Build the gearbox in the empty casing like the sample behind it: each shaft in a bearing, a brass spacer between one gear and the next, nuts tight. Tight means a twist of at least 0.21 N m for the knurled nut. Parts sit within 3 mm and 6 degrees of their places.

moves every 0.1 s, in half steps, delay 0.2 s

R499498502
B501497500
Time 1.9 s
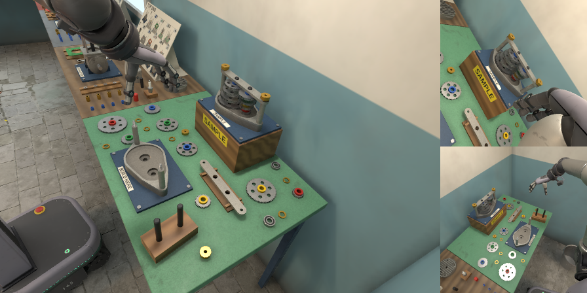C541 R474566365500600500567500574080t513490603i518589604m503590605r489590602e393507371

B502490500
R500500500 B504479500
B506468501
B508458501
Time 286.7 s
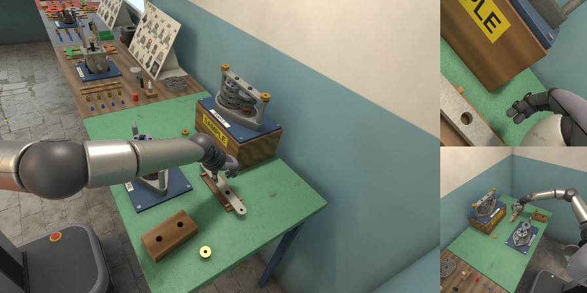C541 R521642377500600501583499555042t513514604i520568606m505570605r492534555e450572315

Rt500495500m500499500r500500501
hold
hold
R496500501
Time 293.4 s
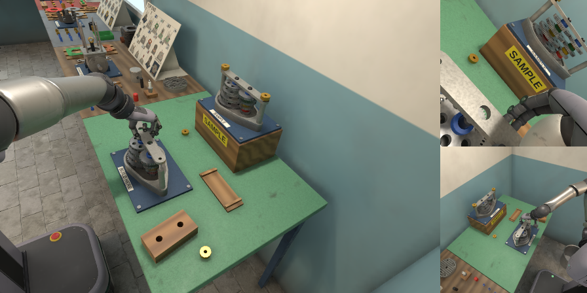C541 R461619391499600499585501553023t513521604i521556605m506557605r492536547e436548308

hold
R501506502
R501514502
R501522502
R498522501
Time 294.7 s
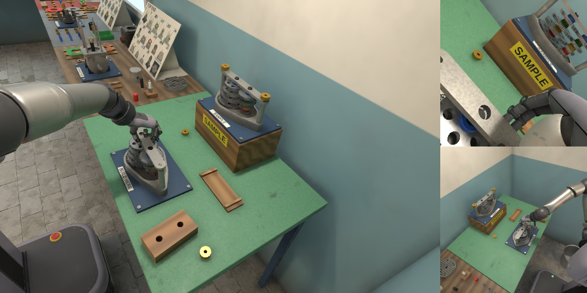C541 R461624391499600500585501553023t514521604i521556605m506557605r492536547e438549310

R499512502
hold
R498500501
hold
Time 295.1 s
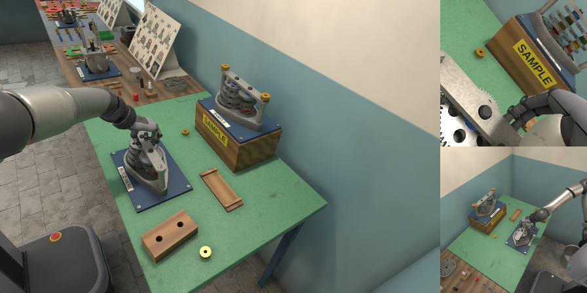C541 R461626391499600500585501553023t514521604i521556605m506557605r492536547e439550310

hold
Rt502515496i498492498m500494498
Rt500499500i500499500m500499500
Rt500498500i500502500m500501500
Rt500498500i500503500m500503500
Rt500497500i500504500m500504500
Rt500493500i500507500m500508500r500499502
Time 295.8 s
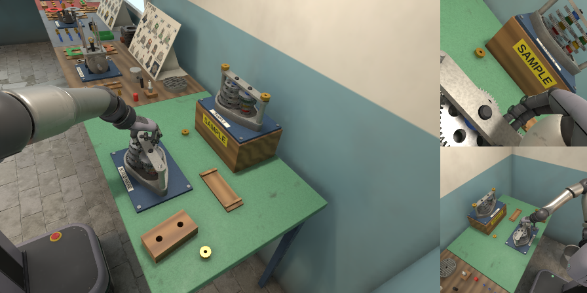C541 R461626391499600500585501553027t513518605i521558605m506558605r492536547e439550310

Ri500507500r500499504
Rr500498505
Rt499499500i499503500r500499505
Rr500499504
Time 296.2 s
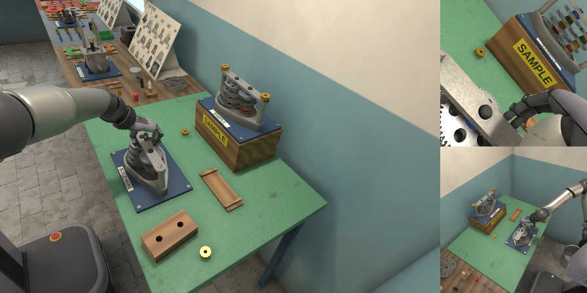C541 R461626391499600499585501553040t513512605i521565605m506565605r492535550e439550310

Rr500500503
hold
Rr500500501
hold
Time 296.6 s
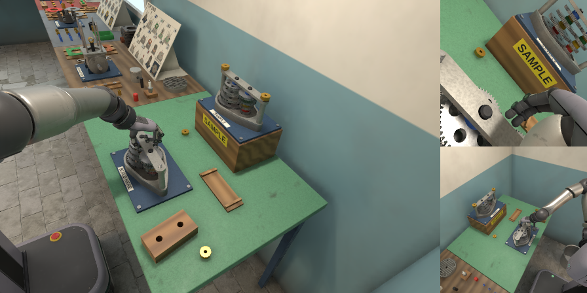C541 R461626391499600499585501553042t513512605i520567605m506566605r492534555e439550310

hold
R498478501t500501500i500499500
R499454502e489494484
R502422506500498500500
R505406515500496500500
R516422541500494500500
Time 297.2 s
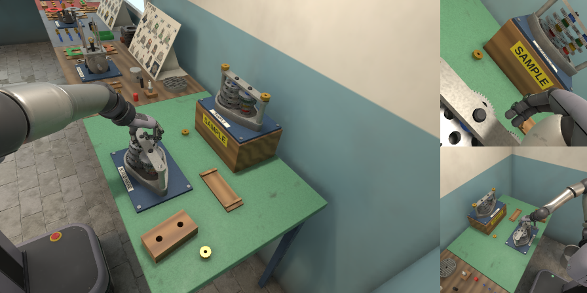C541 R461620392499600499585501553041t513512605i520566605m506566605r492534555e437549309

R530456570500492500500
R540508590500490500500
R544544599501490498500
R544568598501490498500
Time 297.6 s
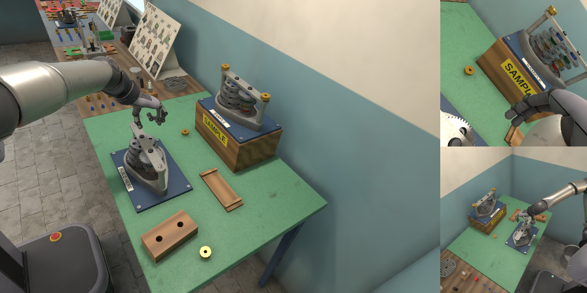C541 R465611401499600499583502556041t513512605i520566605m506566605r492534555e437546316

R541576596501490498500
R541578594501488498500
R541580596501488498500
R541578596501488498500
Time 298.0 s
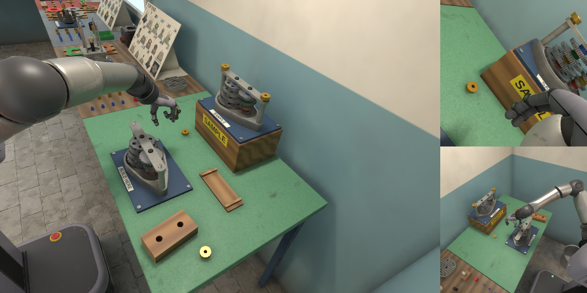C541 R473623417499600499579501561041t513512605i520566605m506566605r492534555e443550334

R541578594502490499500
R540576590502490499500
R537570583502492499500
R531556568501494498500
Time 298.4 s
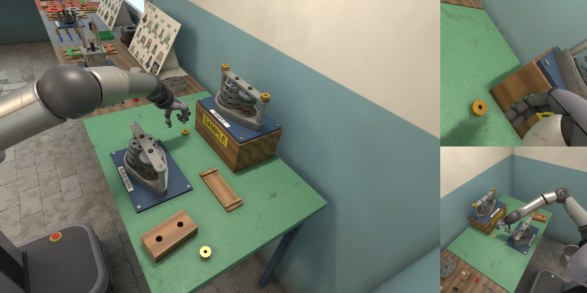C541 R480636433499600499575501566041t513512605i520566605m506566605r492534555e446562350

R521542550501496498500
R511524530
hold
hold
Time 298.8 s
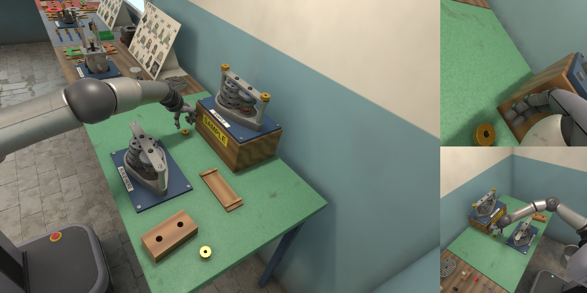C541 R485644443500600500573501568041t513512605i520566605m506566605r492534555e446572360

Rm499500500
Rm499501500
hold
R500506500
R500520500
R501534502m500502500
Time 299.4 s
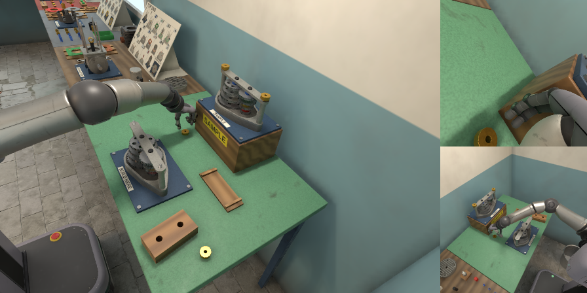C541 R485645443500600500573500569040t513513605i520566605m505565605r492534555e445573361

R499540502
R499538502
R499532502m500503500
R500522500
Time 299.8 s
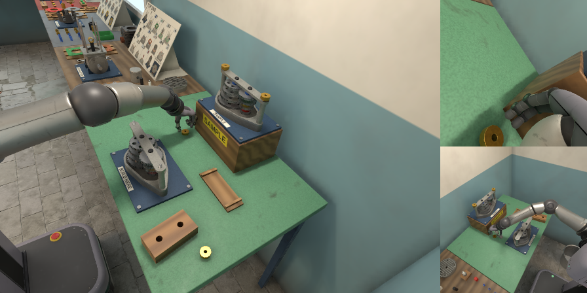C541 R485650443500600500573500569040t513513605i520566605m505565605r492534555e445576362

hold
hold
R500502500m500503500
hold
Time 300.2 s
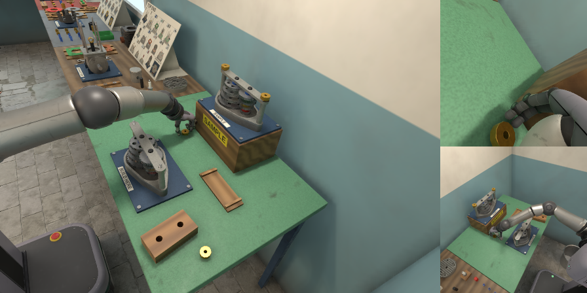C541 R484653443500600500573499569040t513513605i520566605m505565605r492534555e445577363

hold
Rt500504500i500496500m500497500
Rt500505500i500495500m500495500
Rt500505500i500495500m500495500
Rt500505500i500495500m500495500
Rt500504500i500495500m500495500
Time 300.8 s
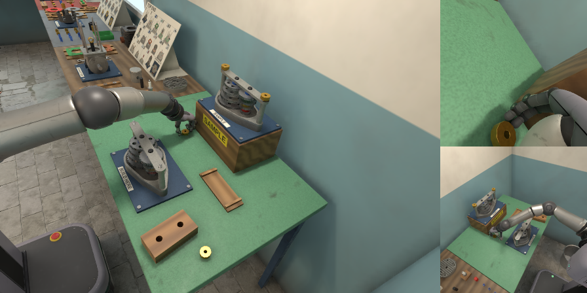C541 R485654443500600500573500569034t513516605i520562605m505563605r492534555e446577363

Rt500504500i500495500m500495500
Rt500504500i500494500m500495500
Rt500501500i500499500m500499500
Rt500506499i500497499m500498499
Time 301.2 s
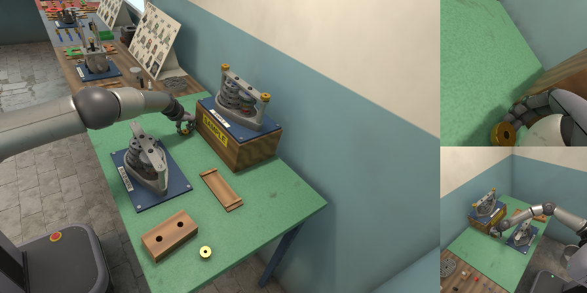C541 R485654443500600500573500569026t513519605i520558606m505558606r492534555e446578363

Rt501511497i499496498m500497498r500500498
Rt501513497i499494498m500495498
Rr500500497
Ri499493498m500494498
Rr500500498
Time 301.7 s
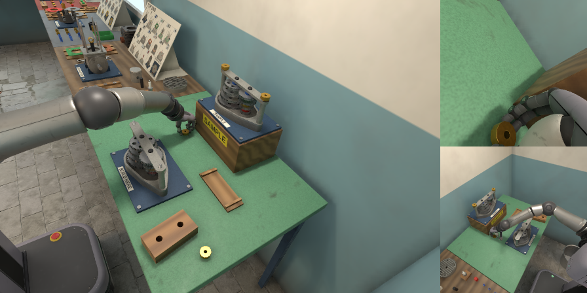C541 R485654443500600500573500569023t513521604i520557605m505557605r492534553e446578363

Rr500500498
hold
Rt501512497i499494499r500500498
hold
Rr500500498
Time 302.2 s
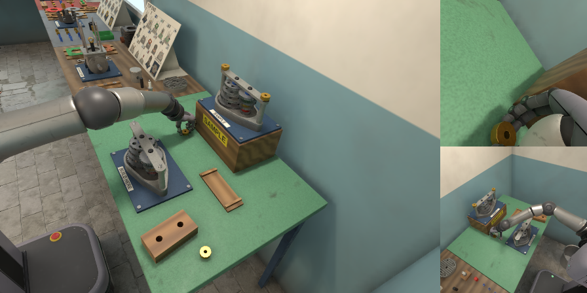C541 R485654443500600500573500569023t513521605i520557605m505557605r492534551e446578363

hold
R498496501
R498490501i499493498r500501499
R498478501
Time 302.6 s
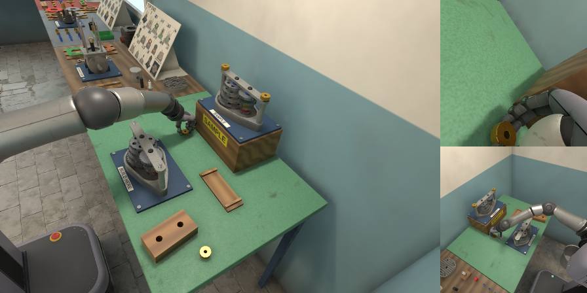C541 R485654443500600500573500569023t513521604i520557605m505557605r492534549e446578363

R498458501
R495438497
R484420488r500501499
R470410478
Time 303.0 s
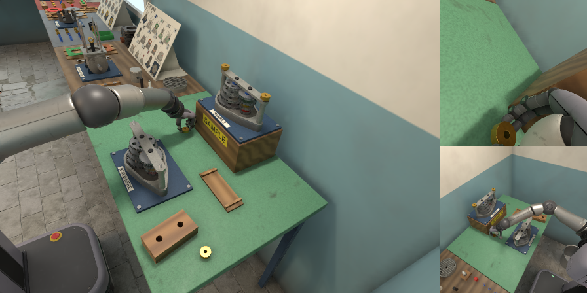C541 R485648443500600500573500568023t513521604i520556605m505557605r492535548e446575361

R462422470
R460442472
R471468480
hold
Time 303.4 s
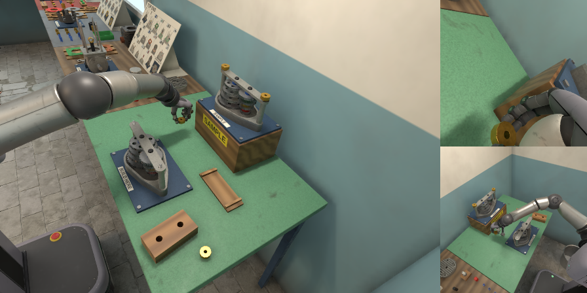C541 R480635439500600500573500568023t513521604i520556605m505557605r492536547e445564355

hold
hold
hold
R491478497
R482458489
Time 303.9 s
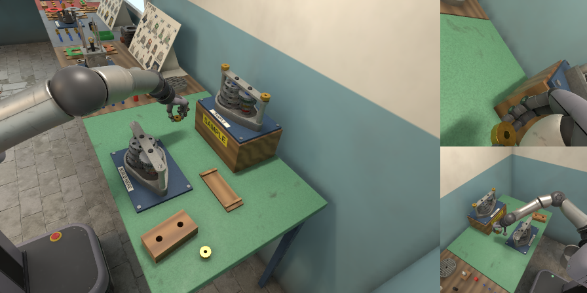C541 R478634438500600500573500568023t513521604i520556605m505557605r492536547e445562353

R458442471500502500500
R436436452
R415438438500504500500
R407440432
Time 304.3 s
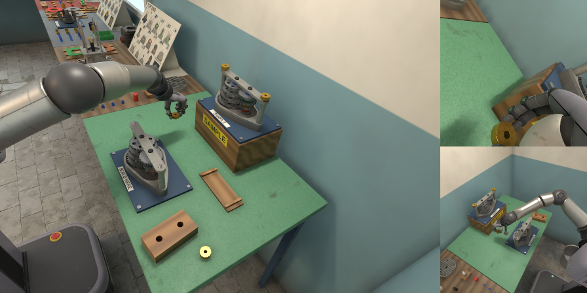C541 R474628435500600500573500568023t513521604i520556605m505557605r492536547e443556348

R403444429498504501500
R404448431
R410462435498502501500
R420480443
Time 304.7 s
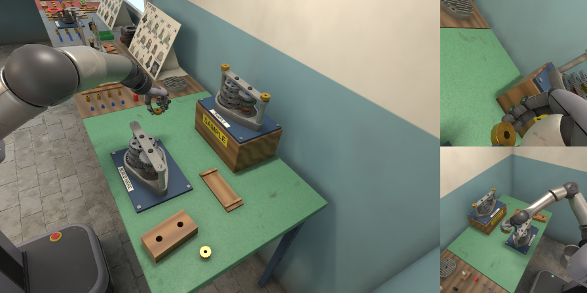C541 R459618424500600500574500567023t513521604i520556605m505557605r492536547e439545336

R442502459500502500500
R463520475
R483520491
hold
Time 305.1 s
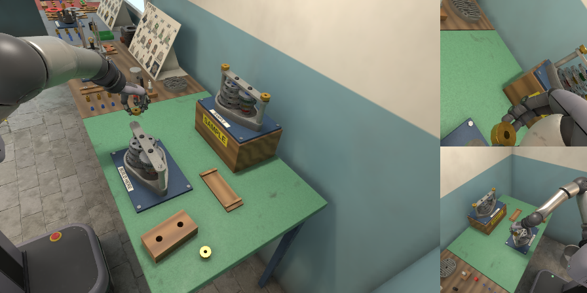C541 R447615415501600500575499566023t513521604i520556605m505557605r492536547e435541329

R496504499498500501500
R498500501
hold
hold
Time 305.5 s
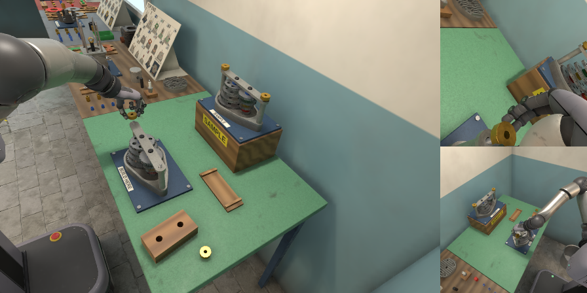C541 R446617414500600500575500566023t513521604i520556605m505557605r492536547e436542330

R500504500
R500510500501500502500
R500516500
R501516502
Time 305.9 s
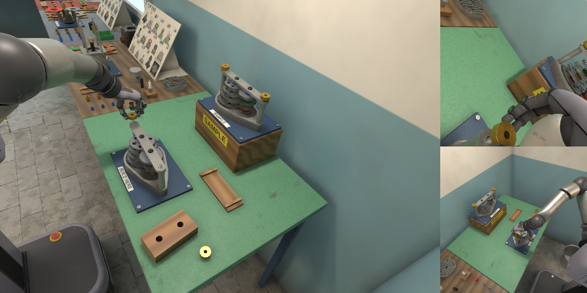C541 R446618414500600500575500566023t513521604i520556605m505557605r492536547e436542330

R499516502
R498514501
R498510501
hold
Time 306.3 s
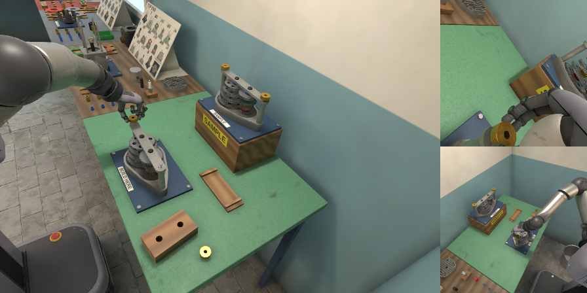C541 R446621414499600500575500566023t513521604i520556605m505557605r492536547e437543331

hold
hold
R496500501500526500500t501514496i499493498m500493498
R498502501500554500500t502520494i499490497m499491497
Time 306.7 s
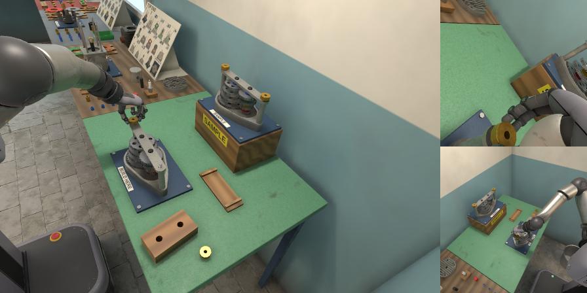C541 R446622414499600500575500566023t513521604i520556605m505557605r492536547e437543331

R498502501499590498500
R499502502499612498500m499490497
R499502502499626498500t503520494r500501500
R499502502500630500500
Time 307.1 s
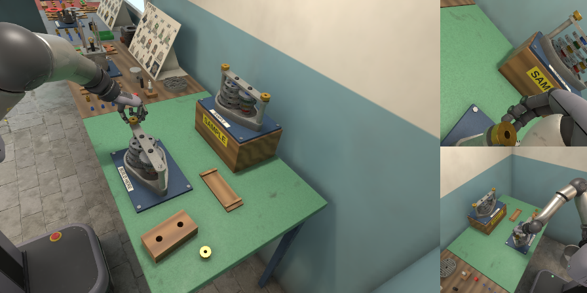C541 R446622414499600500596500529022t512521604i521556605m505556605r492536547e433540342

R498502501500632500500
R498502501500632500500
R498502501498632501500
R499502502498632501500
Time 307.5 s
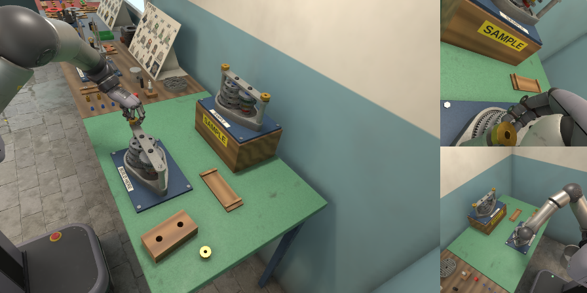C541 R446622414500600501589501454022t512521604i521556605m504556605r492537547e428542358

R499502502498632501500
R499502502500632500500
R498502501500632500500e510546534
R498502501500632500500
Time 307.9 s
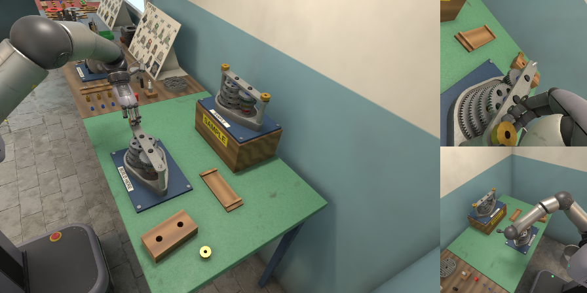C541 R446622414500600500532500405022t512522604i521556605m504556605r492537547e428549369

R498502501500634500500
R499502502500634500500
R499502502500634500500e558542457
R499502502501632502500i497489497e575548429
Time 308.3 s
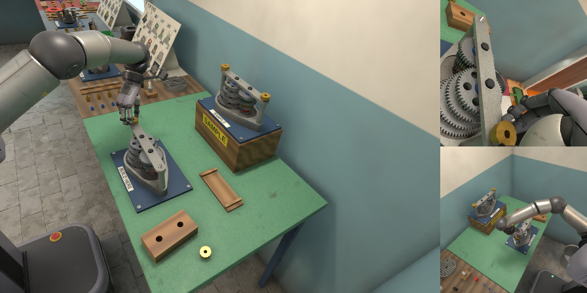C541 R446622414501600500457500410022t513522604i521556605m504556605r492537547e431556371

R500502500502632501500e584550404
R500502500502634501500e577550389
R498502501500634500500e568552379
R500502500500636500500e553544371
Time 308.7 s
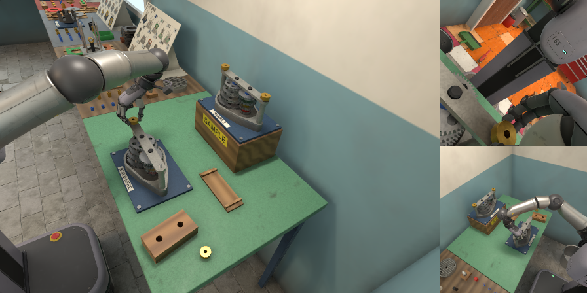C541 R446622414501600500406501465022t514521604i520556605m504555605r492537547e444563358

R500502500502634501500
R500502500502634499500
R498502501502634499500
R498502501502634499500t500520493
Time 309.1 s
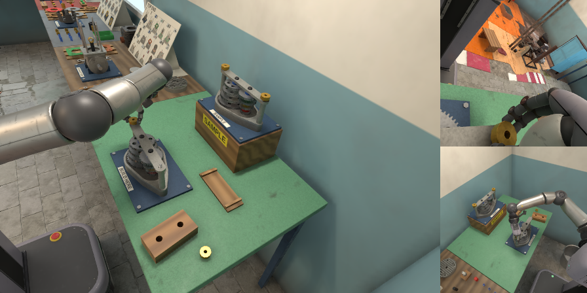C541 R446622414501600499409501541022t514521604i519556605m504555605r492537547e450567337

R498502501504634501500
R498502501504630501500
R499502502504616501500
R498500501502596499500e414376532
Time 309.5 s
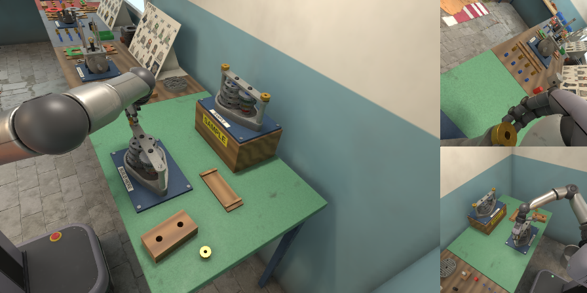C541 R446622414500600499463501593022t512521604i519556605m504555605r492537547e446556324

R500500500502562499500t503521494i499491498m501492497
hold
hold
hold
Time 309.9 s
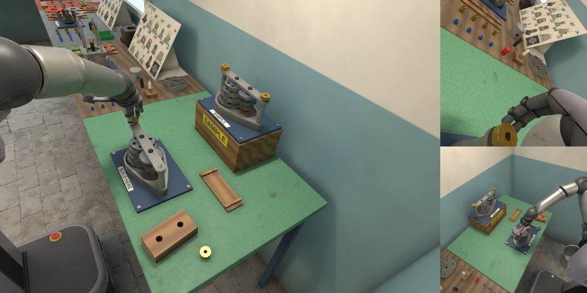C541 R446622414499600500506500600022t510521604i520555605m505556605r492537547e434540328

hold
Rt505520494i498490497m500490496
Rt502511498i499495499m500495499
Rt499500500i500500501m500499500
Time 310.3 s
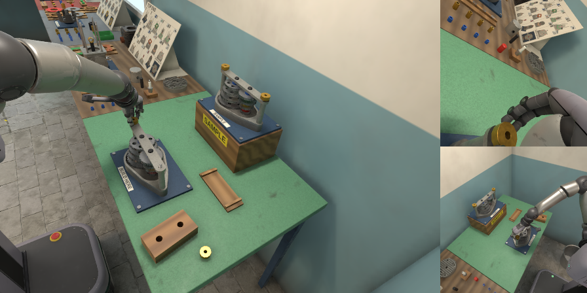C541 R446622414499600500507500600022t511521604i520556605m505556605r492537547e434540328

R498502501t499499500i500502500m500502500
Rt500498500i500503500m500503500
Rt500497499i500504499m500504499
Rt501495500i500506500m500506500r500499502
Rt501496500m500504500r500499504
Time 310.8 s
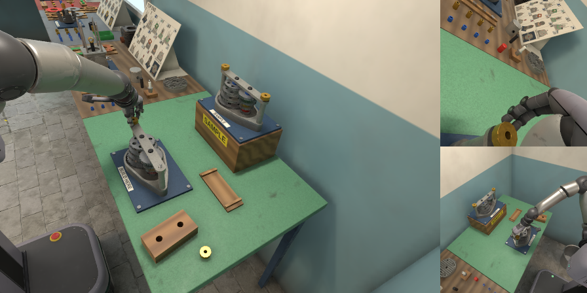C541 R446622414500600500507500600027t511519604i520558606m505559606r492537547e434540329

Rt501498500i500503500r500499504
Rr500499505
Rt501500501r500499504
Rr500499504
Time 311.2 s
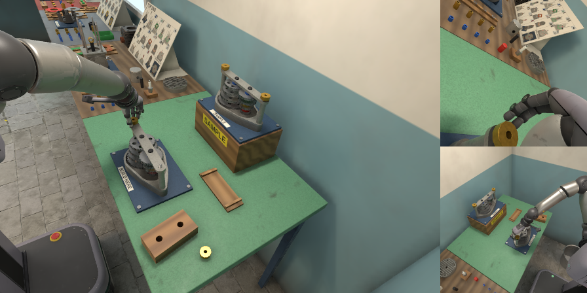C541 R446622414500600500506500600036t511515604i520563606m505563605r492535551e434540329

Rt501500500
hold
hold
R499500502500486500500
R497500503500462500500
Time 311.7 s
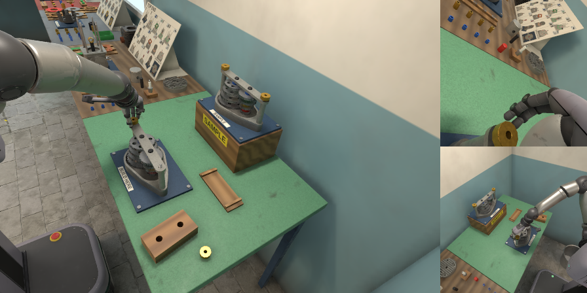C541 R446622414500600500506500600035t512515604i520563606m505563605r492534555e434540329

R498500501500430500500
R502500499500402500500
R503498497500382500500
R502498499500372500500
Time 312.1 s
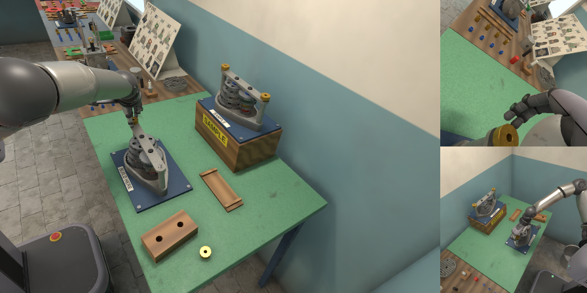C541 R446623414500600499474501596036t512515604i520563606m505563605r492534555e444553324

R498498501501368502500
R496498501501366502500
R496498501501366502500
R498498501500366500500
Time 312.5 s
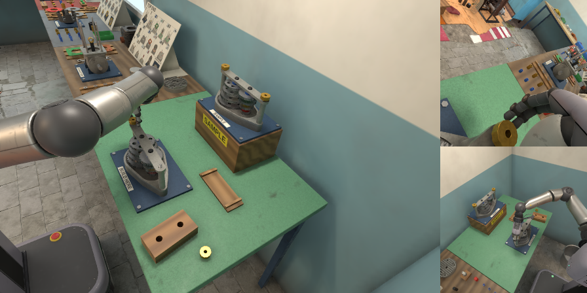C541 R446622414500600499415501552036t512515604i520563606m505563605r492534555e451567334

R498500501500366500500
R496500501500366500500
R496500501500368500500
R496498501499368498500
